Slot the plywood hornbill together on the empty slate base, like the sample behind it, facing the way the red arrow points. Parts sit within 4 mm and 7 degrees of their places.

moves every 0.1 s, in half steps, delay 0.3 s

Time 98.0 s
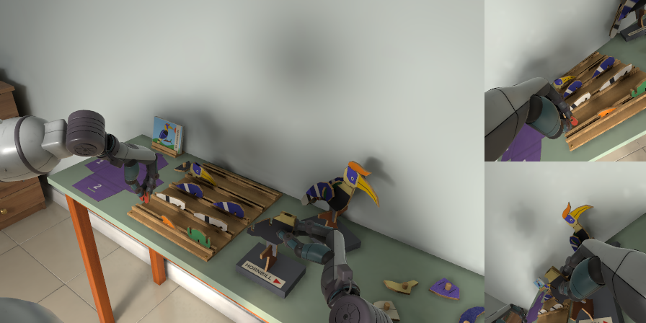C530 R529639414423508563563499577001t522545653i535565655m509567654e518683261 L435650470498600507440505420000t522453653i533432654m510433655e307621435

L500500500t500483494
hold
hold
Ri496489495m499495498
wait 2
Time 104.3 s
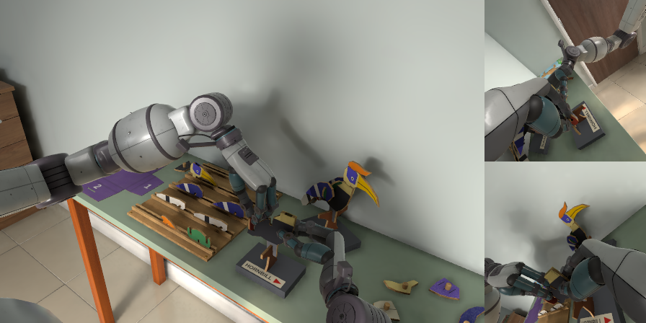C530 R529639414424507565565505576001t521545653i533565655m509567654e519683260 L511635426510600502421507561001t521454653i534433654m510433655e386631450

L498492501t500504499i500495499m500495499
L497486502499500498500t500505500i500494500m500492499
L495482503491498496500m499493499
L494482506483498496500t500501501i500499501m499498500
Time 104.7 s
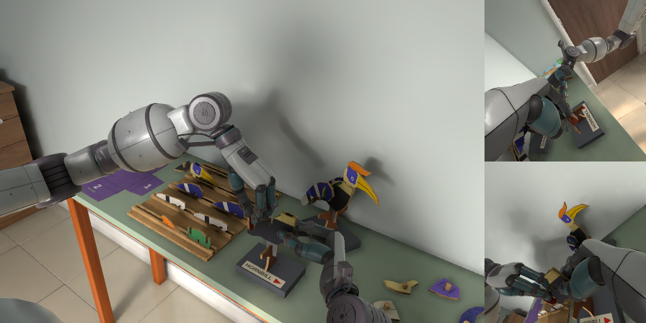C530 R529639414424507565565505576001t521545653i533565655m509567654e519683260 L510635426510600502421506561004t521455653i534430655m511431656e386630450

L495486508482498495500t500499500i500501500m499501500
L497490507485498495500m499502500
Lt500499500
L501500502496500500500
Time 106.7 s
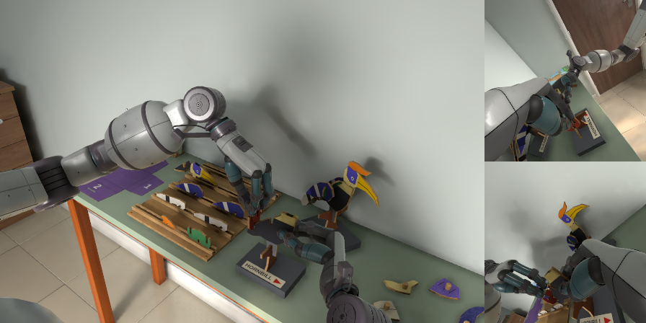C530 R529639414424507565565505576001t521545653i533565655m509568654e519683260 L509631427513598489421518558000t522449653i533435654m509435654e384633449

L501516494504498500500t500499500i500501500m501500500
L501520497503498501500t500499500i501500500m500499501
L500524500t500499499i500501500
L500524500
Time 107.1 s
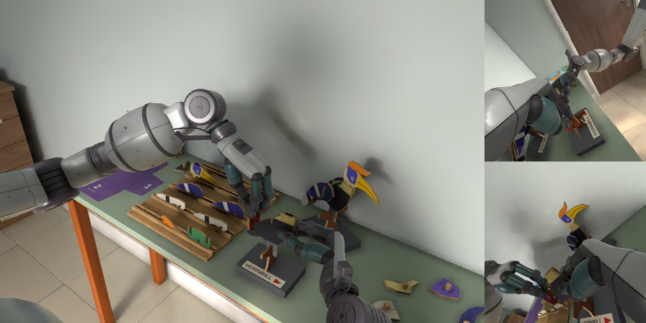C530 R529639414424507565565505576001t521545653i533565655m509568654e519683260 L509632427514598489421518559000t521448653i533436654m508437653e384633449

L500526500
L500526500
L502528499501500502500
hold
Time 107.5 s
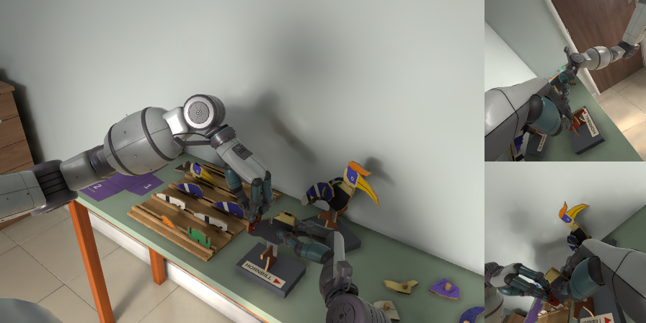C530 R529639414424507565565505576001t521545653i533565655m509568654e519683260 L509635426514598490421517559000t521449653i534436655m508438653e383635448

L503526498
hold
hold
L503522501t501497499m500495503
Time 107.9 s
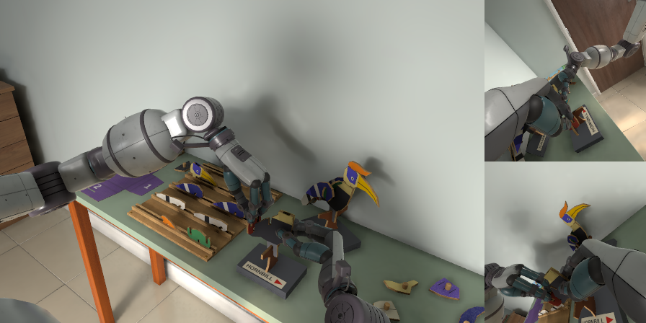C530 R528639414424507565565505576001t522545653i533565655m509568654e519683260 L509636427515598491421518558000t521450653i534436654m508440652e382636448

hold
Lt501498499
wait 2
L503524501497498502500
Rt502516495 L503526501496498500500
L502528503492496498500
L500530504491496496500
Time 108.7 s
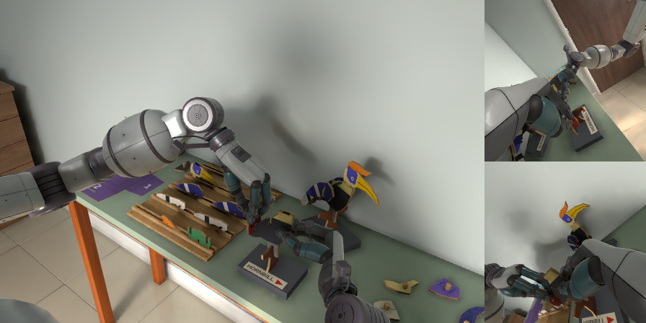C530 R528638414424507565565505576001t522545653i533565655m509568654e519683260 L509636426515598491421518558000t522451652i533436654m508440652e382636448

L502532503491496496500
L503530501492496498500
hold
Lt500497499
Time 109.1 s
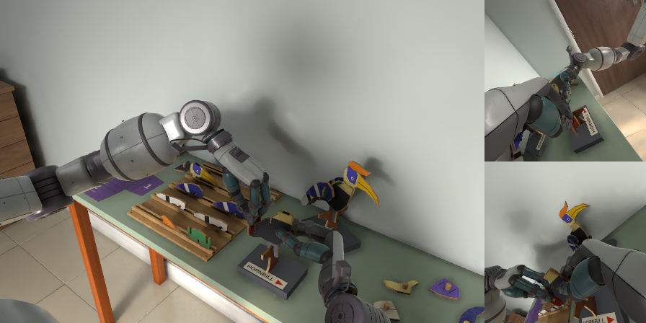C530 R528638414424507565565505576001t522545653i533565655m509568654e519683260 L509637427518597487420523555000t522451652i533436654m508440652e379639447

hold
hold
hold
L503510498t500499500i500499500m500495503
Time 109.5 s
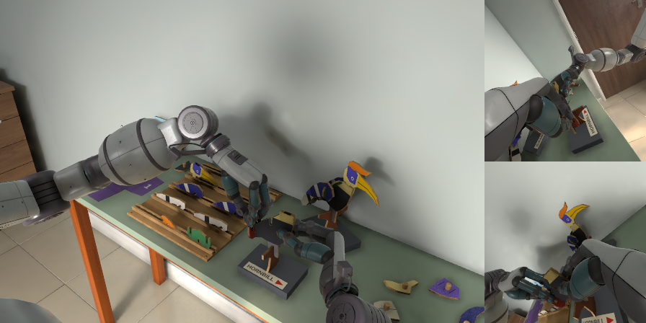C530 R529639414424507565565505576001t522545653i533565655m509567654e519683260 L509639427520597484419526553000t522450652i533437654m508440652e378641446

L502506499t500505501i501493501m501489503
L500498500t500511501i501486502m501484503
L500490500500500500500t499513500i501485501m501481502
L498476501i500489500m501484503
L495464503t500504500i499496499m501491501
L493456507500498500500i499500499m500499500
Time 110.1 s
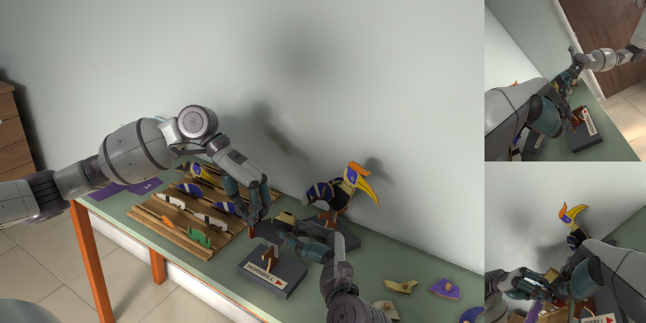C530 R529639414424507565565505576001t522545653i533565655m509567654e519683260 L509639427520597484419526553000t522453653i534434654m508437652e378641446

Rt501516495i498489496 L491456508500496500500t500499501m500502500e495476515
L490464511498488501500t500499500m500502500e487478513
L489480512497480502500
L486498516495472503500
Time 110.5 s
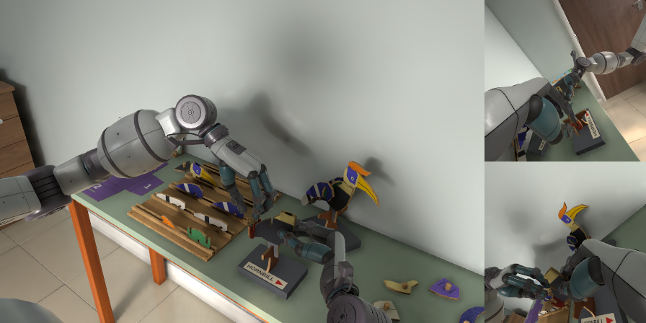C530 R529639414424507565565505576001t522545653i533565655m509567654e519683260 L508632428520597484419526552023t521464653i533421655m509419655e378638447

L486510516496466505500
L485516517496464505500
L486518516494464506500
L486518516494464506500
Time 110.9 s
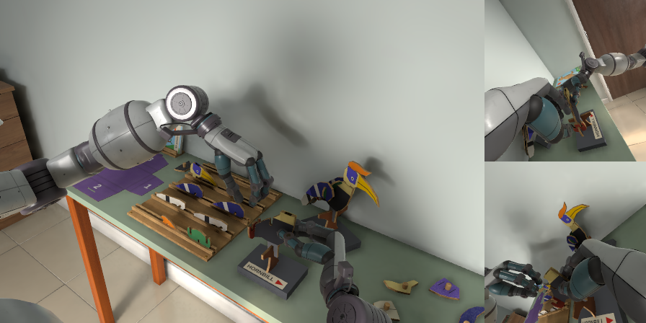C530 R529639414424507565565505576001t522545653i534564655m509567654e519683260 L505627431521597485412525540021t522463653i533422654m509421655e374635449

L486516516496464505500
L486518516496462505500
L486518516496462505500
L486516516496464505500
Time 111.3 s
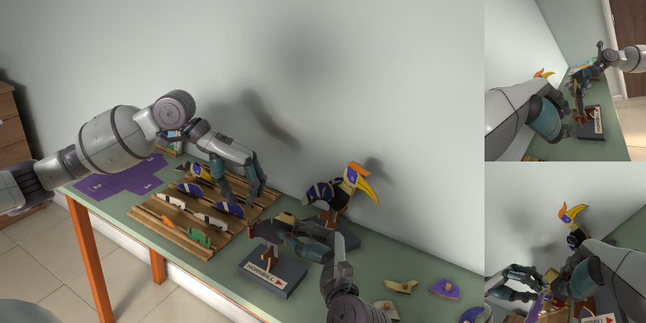C530 R529639414424507565565505576001t522544653i534564655m509567654e519683260 L502630434520597486403522514021t522463653i533422654m509421655e366636449

L487516518496464505500
L486518516497462507500
L486518516497462507500
L486516516496464505500
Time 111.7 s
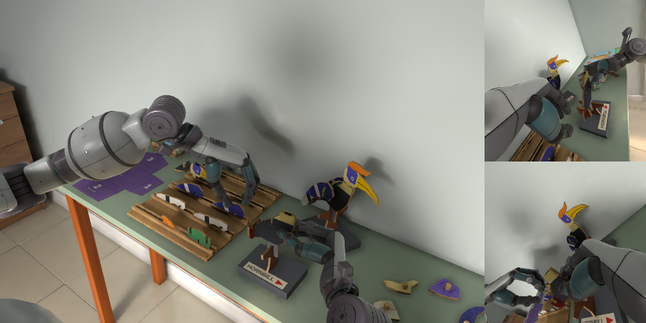C530 R529639414424507565565505576001t522544653i534564655m509567654e519683260 L499634438520597489403518486021t522463653i533422654m509421655e361637448

L487516518496464505500
L487518518497464507500
L484520520497464507500
L478522526497464507500
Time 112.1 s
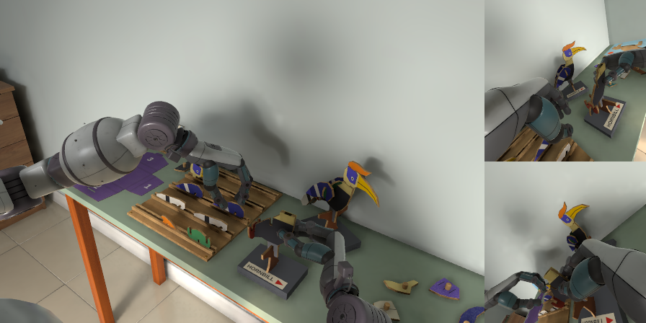C530 R529639414424507565565505576001t522544653i534564655m509567654e519683260 L496637441519598491410514459021t522463653i533422654m509421655e359639447

L472526534496466505500e486502497
L468530542496470505500
L465532546497472507500
L470532538499478506500
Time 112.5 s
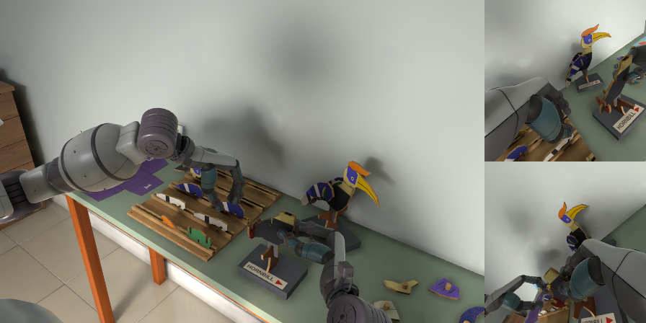C530 R529639414424507565565505576001t522544653i534564655m509567654e519683260 L493642446517598492424509436021t522463653i533422654m509421655e359641445

Rt500516495 L478530528499486503500
L488522515501492502500
L496514505
L500506500
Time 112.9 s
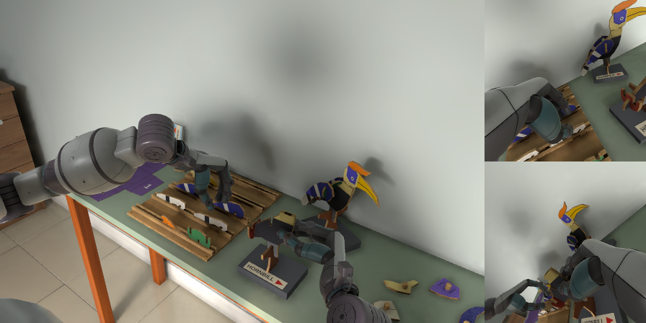C530 R529639414424507565565505576001t522544653i534564655m509567654e519683260 L486648455516599493438504422021t522463653i533422654m509421655e354642444

hold
hold
hold
hold
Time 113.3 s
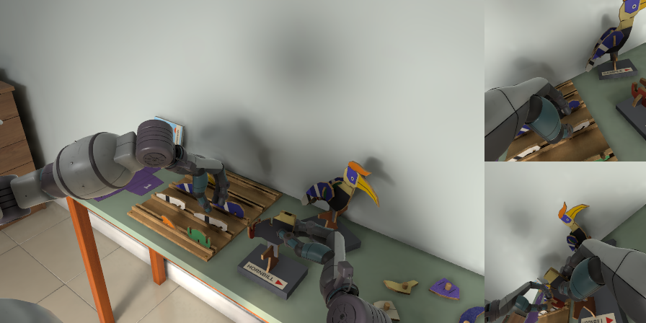C530 R529639414424507565565505576001t522544653i534564655m509567654e519683260 L484651457515599494441504419021t522463653i533422654m509421655e353643443

L501506502
L503512501497500499500
R500502500499502503500 L502520499
R502502499500502504500 L502526499
R503502498502502506500 L502532499
R503504498500502507500 L503534498
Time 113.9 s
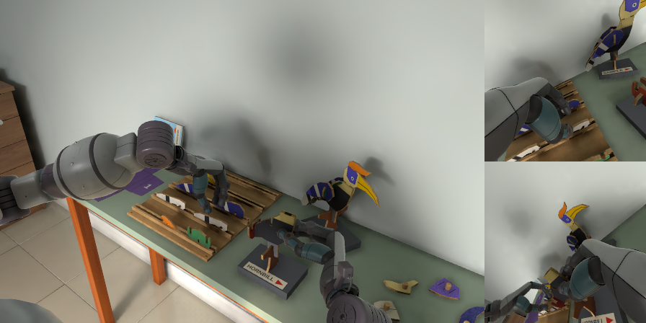C530 R529639414424507565565505576001t522544653i534564655m509567654e519683260 L484652457515599493441504419021t522463653i533422654m509421655e353643443

R503504498 L503530498
R502502499499500503500 L502524499e495504496
R502502499499500503500 L502516499
L500510500
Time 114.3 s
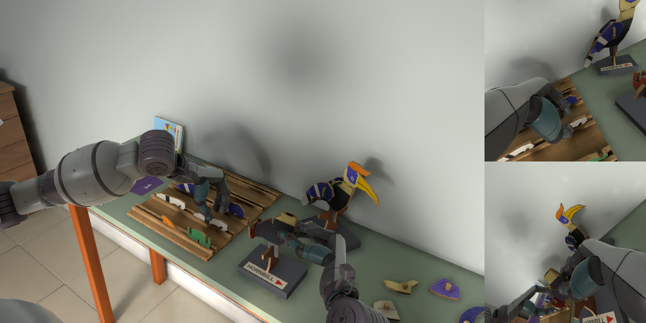C530 R530639414425503566566508575001t521544653i534564655m509567654e517684260 L485659457515599493441503419021t522463653i533422654m509421655e352646441

R500500500501500502500
R500500500
hold
hold
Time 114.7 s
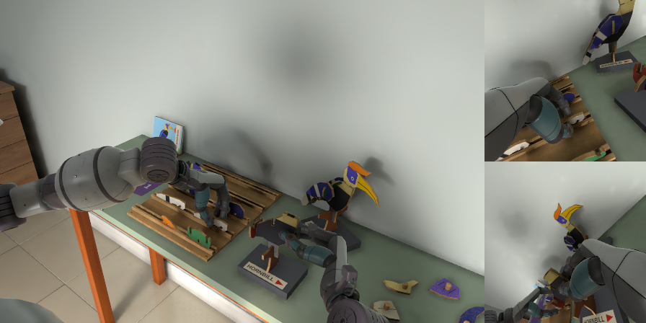C530 R530639413425502566566510575001t521544653i534564655m509568654e517684259 L485662456515599493441503419021t522463653i533422654m509421655e351647440

Lt500497500i500502500m500504500
Lt500496500i500504500m500506500
Lt500496500
Lt500496500i500504500m500506499
Lt500496500i500504500m500506499
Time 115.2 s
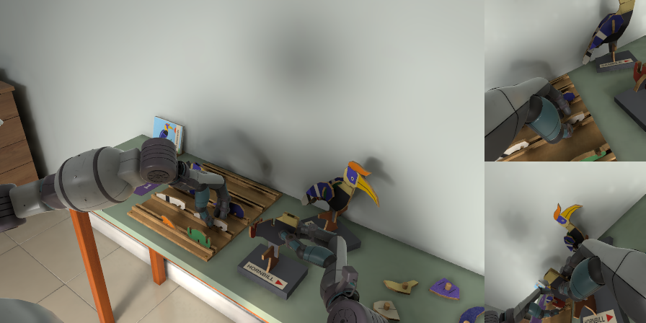C530 R530639413425501566566510575001t521544653i534564655m509568654e517684259 L485662456515599493441504419020t522462653i533422654m509422655e351647440

Lt500496500i500504500m500505500
Lt500496500i500504500m500504500
Lt500501500i500505500m500500501
Li500505500m500499500
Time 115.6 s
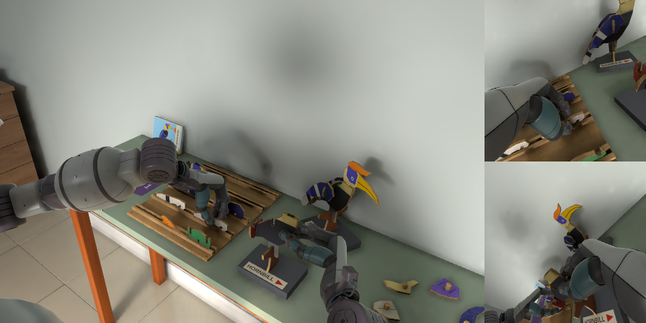C530 R530639413425501566566510575001t521544653i534564655m509568654e517684259 L485662456515599493441504419008t522457653i533427654m509430654e351647440

Li500505500
Lt500492498i500501499m500504498
Lt501484496i499503498m499507497
Lt502479494i498506497m499509496
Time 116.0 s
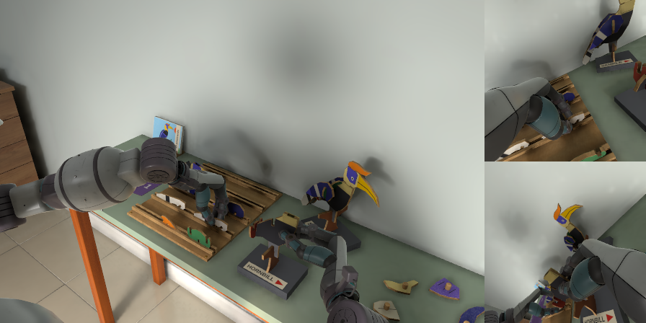C530 R530639413425501566566510575001t521544653i534564655m509568654e517684259 L485662456515599493441504419005t522457653i534432655m509431655e351647440

Lt502483494
L500498500i498508496m499509496
L500496500
L500490500i499508497
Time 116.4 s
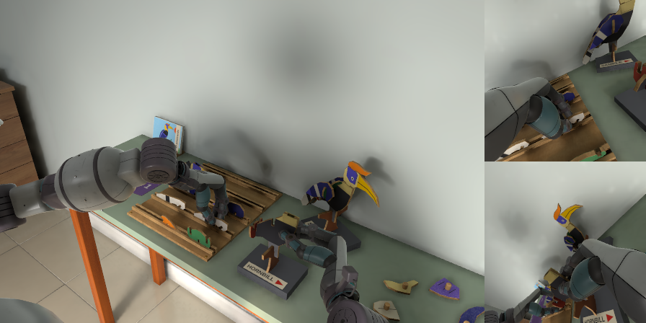C530 R530639413425501566566510575001t521544653i534564655m509568654e517684259 L485662456515599493441504419001t522453653i534432655m509432654e351647440

L500484500501500502500
L500472500
L502462499
L502456499
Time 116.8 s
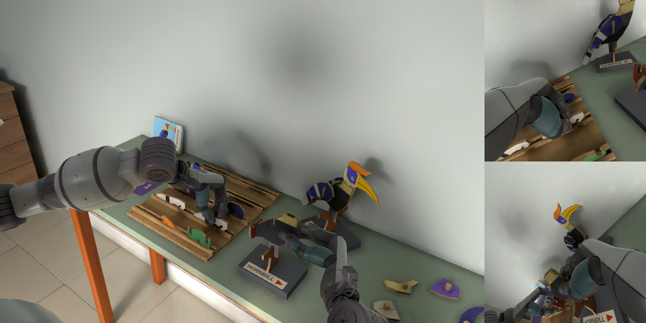C530 R530639413425501566566510575001t521544653i534564655m509568654e517684259 L485661456515599493441503419001t522453653i533432654m509432654e351647441

L499458498
L499466498
L500474500
L500486500
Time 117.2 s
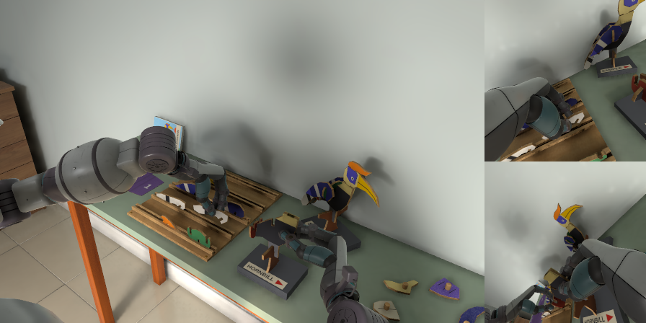C530 R530639413425501566566510575001t521544653i534564655m509568654e517684259 L485654456515599494441504419001t522453653i534432654m509432654e353644443

hold
hold
hold
hold
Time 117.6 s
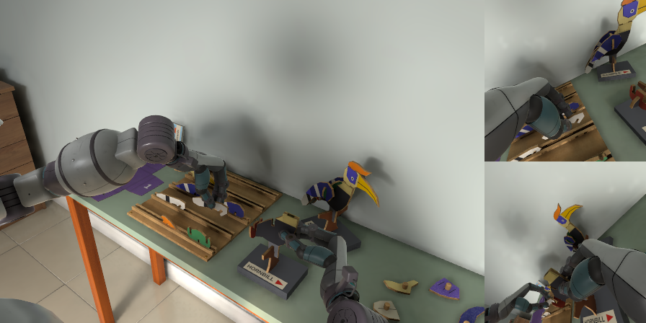C530 R530639413425501566566510575001t521544653i534564655m509568654e517684259 L485648456515599494441503419001t522453653i534432654m509432654e355642444

hold
L503496498498500497500
L506490494496500493500e496498500
L510480486491500487500
L513472480487500480500
L516466473484500475500
L518462472480500472500
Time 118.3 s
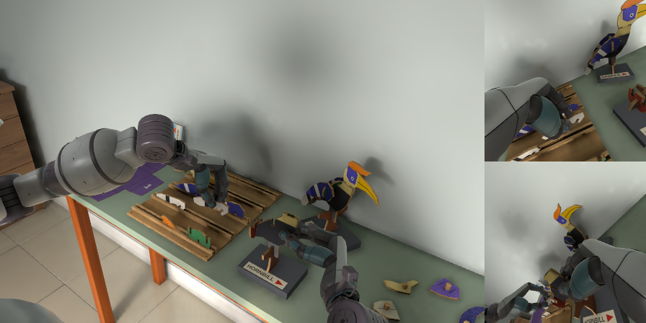C530 R530639413425501566566510575001t521544653i534564655m509568654e517684259 L486647455517598492441504419001t522453653i534432654m509432654e355642444

L520464473479502471500
L520470473481502470500
L519478474480500468500
L520484475480500468500
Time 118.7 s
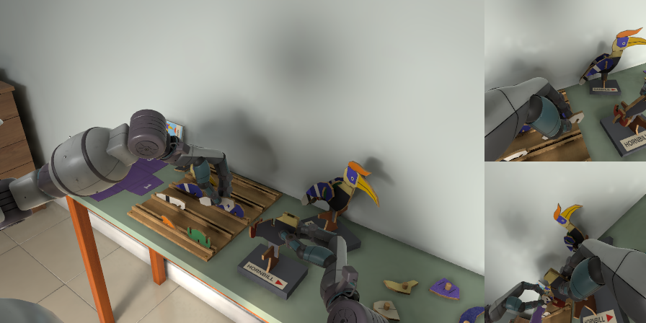C530 R530639413425501566566510575001t521544653i534564655m509568654e517684259 L490640450533592481442504419001t522453653i534432654m509432654e353645442

L520490475480502468500
L519494478481502470500e486540464
L519498478483500473500e490540466
L521502477485500476500
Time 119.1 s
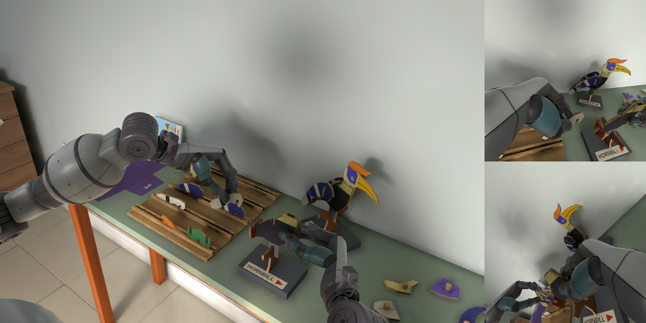C530 R530639413425501566566510575001t521544653i534564655m509568654e517684259 L495634444552579468442505419001t522453653i534432654m509433654e351653436

L524512475486500483500
L525518479492500488500
L523522483
L517522486499500498500
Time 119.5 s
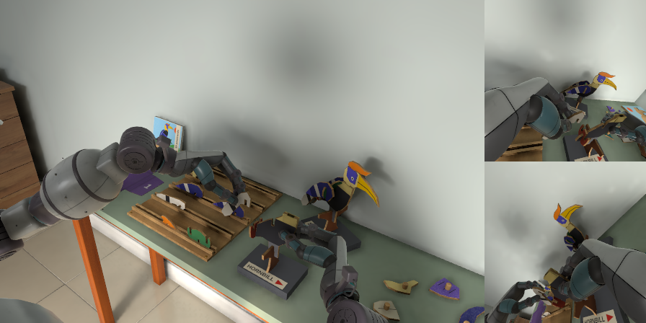C530 R530639413425501566566510575001t521544653i534564655m509568654e517684259 L500633438566562458442506418001t522453653i534432654m509433654e350662429

L509516492
L503510498
hold
L500502500t501485495i498509497m499509496
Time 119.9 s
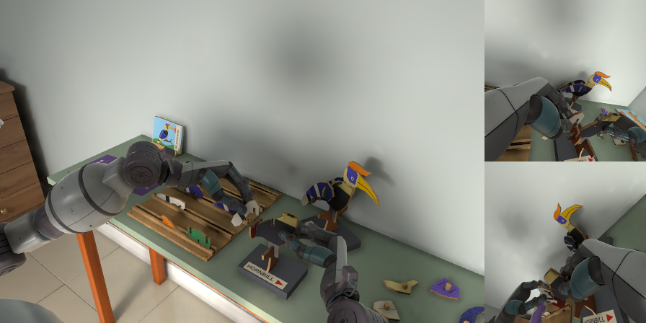C530 R530639413425501566566510575001t521544653i534564655m509568654e517684259 L504636434569557456443506418001t522453653i534432654m509433654e353667424

hold
hold
hold
L502500499501502502500t502476491i497512495m499512494
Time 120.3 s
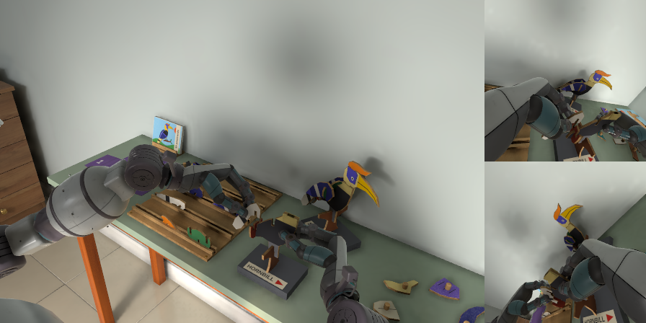C530 R530639413425501566566510575001t521544653i534564655m509568654e517684259 L505638434569557456443506418001t522453653i534432654m509433654e353668424

L504500500t502474490i497513494m499513493
L509502499502504503500m499514493
L510502496503506505500t503474490
L508502497503506505500
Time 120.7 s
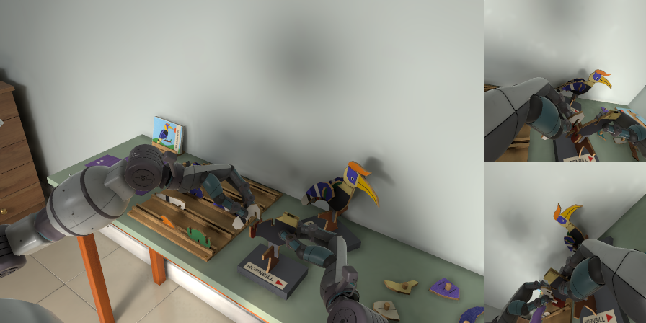C530 R530639413425501566566510575001t521544653i534564655m509568654e517684259 L505638434569558456442506419000t522454653i533433654m508433654e353668424

L506506498502504503500
L504510500501502502500
L502510499
L500512500
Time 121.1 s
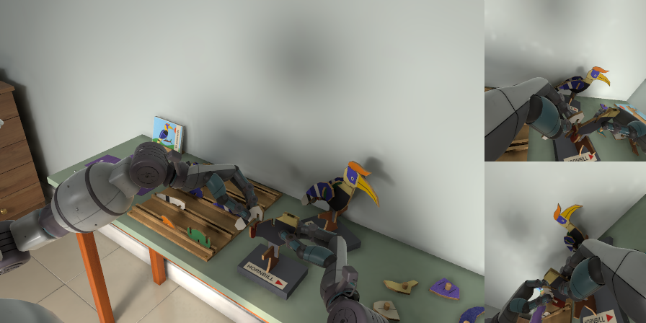C530 R530639413425501566566510575001t521544653i534564655m509568654e517684259 L507639433565561454439506421000t522453653i533433654m509433654e355666426

L498512501
L498510501
L500508500
hold
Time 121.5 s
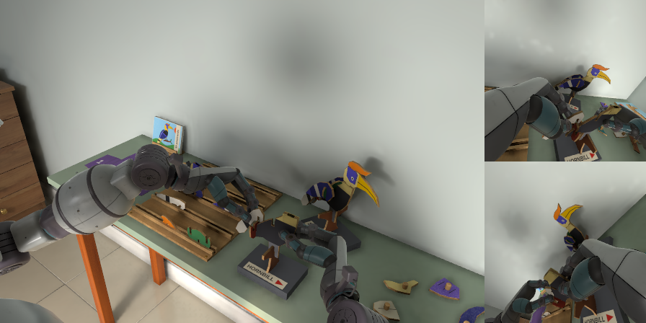C530 R530639413425501566566510575001t521544653i534564655m509567654e517684259 L507640433565561454439506421000t522453653i533433654m509433654e355666426

hold
hold
hold
hold
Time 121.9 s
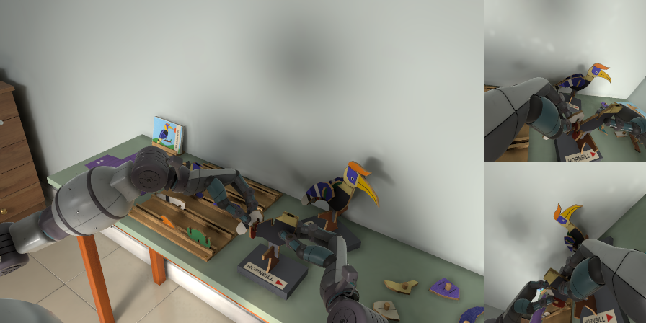C530 R530639413425501566566510575001t521544653i534564655m509568654e517684260 L507642433565561454439506421000t522453653i533433654m509433654e354667425

L500504500
L500506500
L500510500501498502500
L500514500502496503500
L499516498502494503500
L499516498
L499516498502496503500
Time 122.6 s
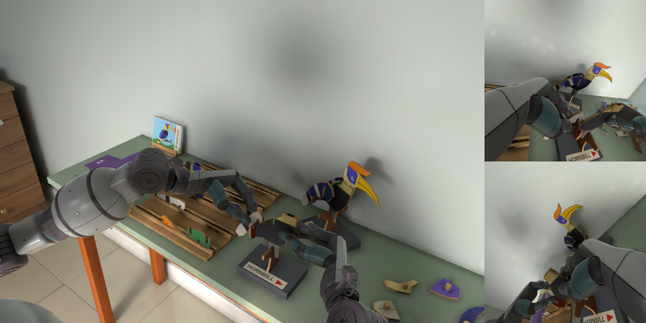C530 R530639413425501566566510575001t521544653i534564655m509568654e517684260 L507643433565561455439506421000t522453653i533433654m509433654e354667425

L499516498502496503500
L499516498502494503500
L499514498
L500512500501496502500
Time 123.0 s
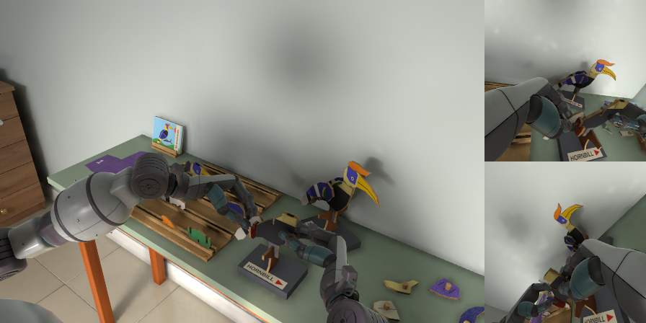C530 R530639413425501566566510575001t521544653i534564655m509568654e517684260 L507646433565563458442506419000t522453653i533433654m509433654e354669423

L500510500
hold
hold
hold
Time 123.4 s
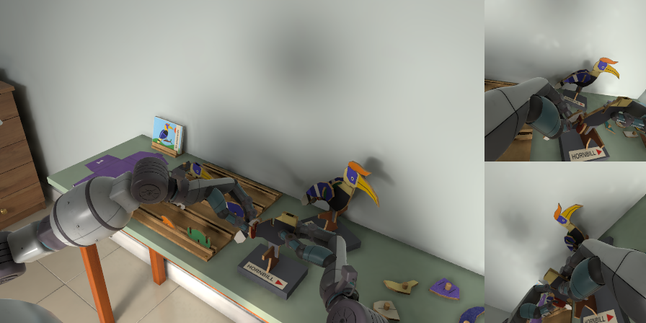C530 R530639413425501566566510575001t521544653i534564655m509568654e517684260 L506648433566563460444506417000t522453653i533433654m509433654e354670421

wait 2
Lt500487496i499507498m499507496
L500502500t499500500i500501500m500501500
L500500500t500501500i500499500m500499500
L500498500500500500500
L498498501t500500499i500499499m500499499
L495496503i500499500m500499500
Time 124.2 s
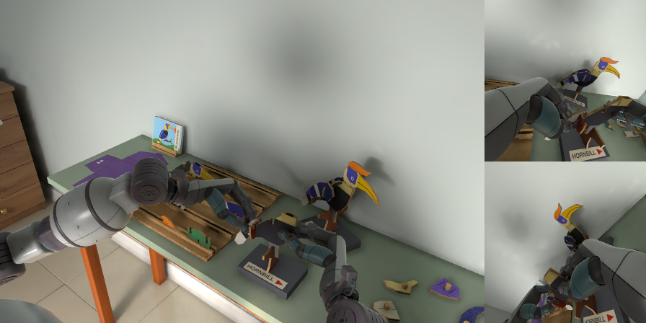C530 R530639413425502566566510575001t521544653i534564655m509568654e517684260 L506648433566563460444506417002t523454653i534432655m509433655e354670421

L491490508t500504500i500495500m500495500
L486482511t499509500i499491500m500489500
L478474514t499508500i500492500m500491500
L473468517501500502500t499503500
